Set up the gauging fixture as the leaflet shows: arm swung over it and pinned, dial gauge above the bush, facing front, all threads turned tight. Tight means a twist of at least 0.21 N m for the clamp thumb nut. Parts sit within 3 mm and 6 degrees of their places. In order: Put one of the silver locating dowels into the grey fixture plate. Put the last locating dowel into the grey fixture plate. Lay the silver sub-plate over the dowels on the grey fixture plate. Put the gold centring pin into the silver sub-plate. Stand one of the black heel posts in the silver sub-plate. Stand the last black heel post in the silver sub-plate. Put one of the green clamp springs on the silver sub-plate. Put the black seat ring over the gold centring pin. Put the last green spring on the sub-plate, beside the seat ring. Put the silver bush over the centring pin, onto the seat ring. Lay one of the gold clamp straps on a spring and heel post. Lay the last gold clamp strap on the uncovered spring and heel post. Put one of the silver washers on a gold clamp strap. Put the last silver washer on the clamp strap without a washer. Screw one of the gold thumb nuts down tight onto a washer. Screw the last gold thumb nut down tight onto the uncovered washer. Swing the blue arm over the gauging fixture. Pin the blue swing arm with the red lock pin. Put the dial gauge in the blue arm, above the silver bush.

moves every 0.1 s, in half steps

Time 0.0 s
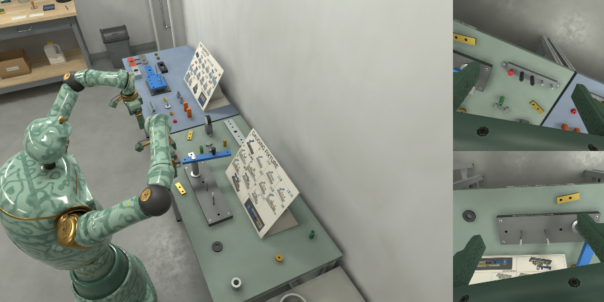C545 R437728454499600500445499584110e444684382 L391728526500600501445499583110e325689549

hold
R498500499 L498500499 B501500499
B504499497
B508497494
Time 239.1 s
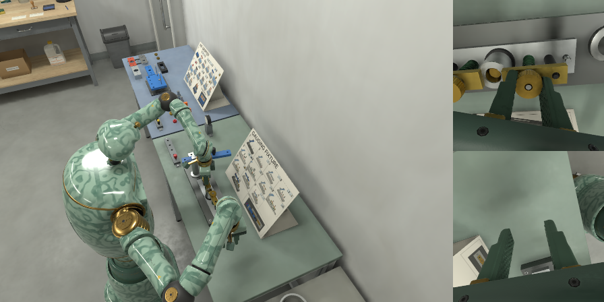C545 R498762389500600501403500474038e460730331 L470786484500600501492499600027e429712539

L500498500500606500500
L500498500500606500500
L500498500498604499500
L500498500498604499500
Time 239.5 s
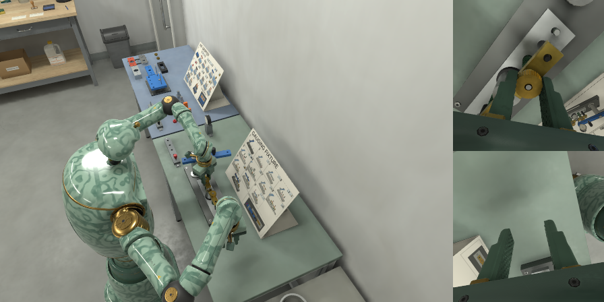C545 R498762389500600501403500474038e460730331 L470787484500600501571499570027e430720542

L500498500498606499500
L500498500498606499500
L499498502498606499500
L499498502498606499500
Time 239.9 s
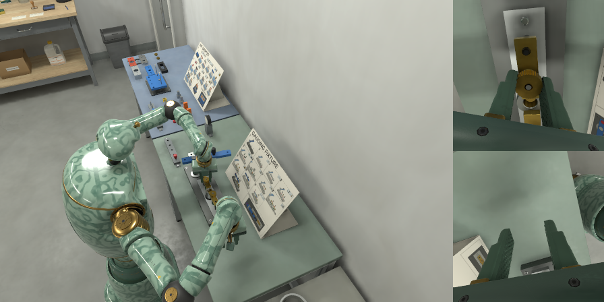C545 R498762388500600501403500474038e460730331 L470787484500600501600500499027e431728544

L499498502500606500500
L501498503501606498500
L501498503499606497500
L501498503499606497500
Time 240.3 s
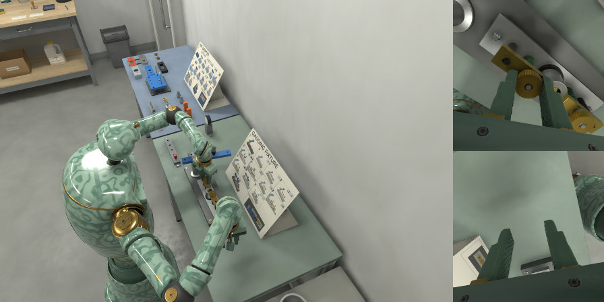C545 R498762388500600501403500474038e460730331 L470787484500600501576501435027e431736544

L501498503499606497500e502544496
L501498503499604497500
L501498503499606497500
L501498503499606497500
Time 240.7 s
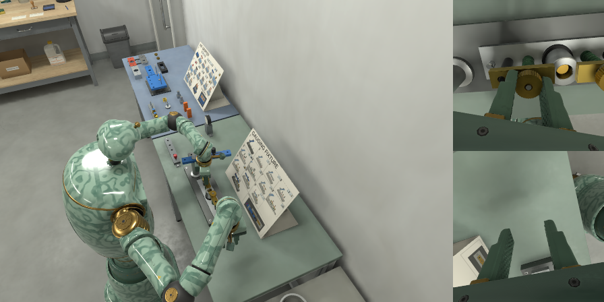C545 R498762388500600501403500474038e460730331 L470787484500600501499501400027e431745543

L501498503498606499500e500544491
L499498502498606499500
L499498502498606499500
L499498502498600499500e499522493
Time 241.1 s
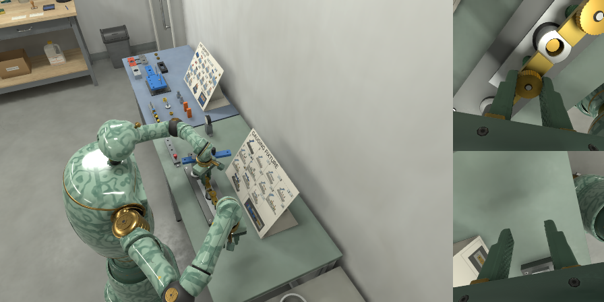C545 R498762388500600501403500474038e460731331 L470787484500600501428501430027e432753541

L499498502498566499500
L499498502498526499500
hold
hold
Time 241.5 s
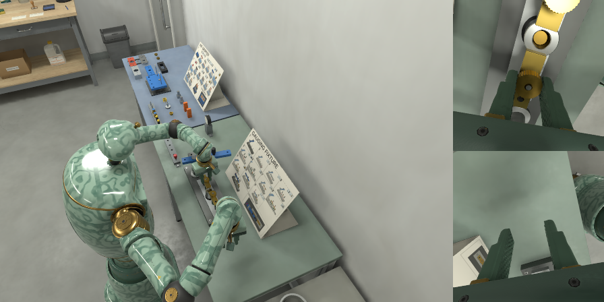C545 R498762388500600501403500474038e460731331 L470787484500600501411501455027e431755540

L499500502500500500500
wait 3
L499500502500498500510
hold
hold
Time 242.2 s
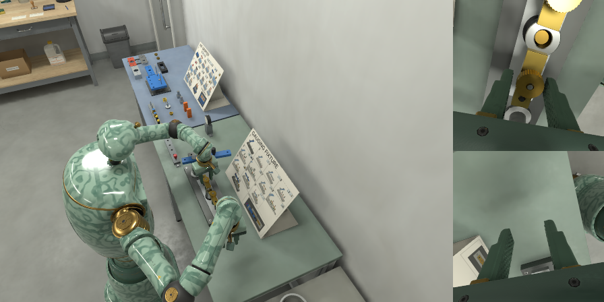C545 R498762389500600501403500474038e460731331 L471787485500600501411501455037e431755540

hold
L497498497500488500500
L498498499500448500500
L500498500500412500500
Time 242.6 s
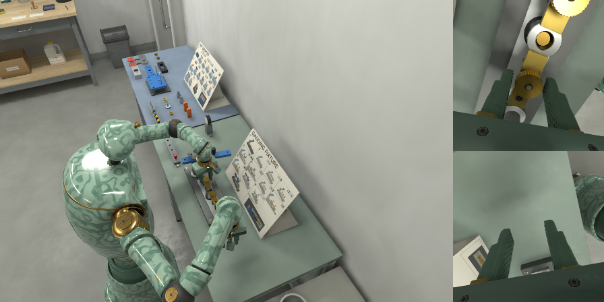C545 R498762389500600501403500474038e460731331 L470787484500600501419501441037e431753541

L500496500500396500500
L500496500500394500500e500464511
L500498500500394500500
L498500499500394500500
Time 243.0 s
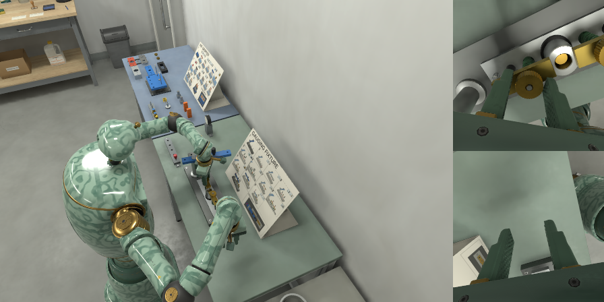C545 R498762389500600501403500474038e460731331 L471787484501600501484501401037e431744543

L498498499500394500500
L498498499500394500500
L500498500500394500500
L500498500500396500500e497468503
